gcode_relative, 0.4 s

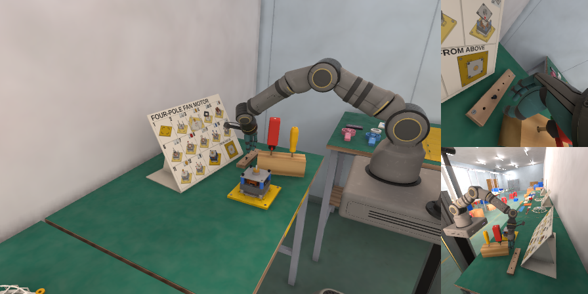R 575 -115 76, 0 0 -100, 1 -100 0, 20, tips 13 23 104, 20 55 106, 5 55 105. Base. Camera 139 938 577, 44 -80 -40, -87 -49 1

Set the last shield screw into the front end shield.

G91 G1 X17.5 Y-12.4 Z-32.5 A0.6 B0.3 C0.0 S19.5
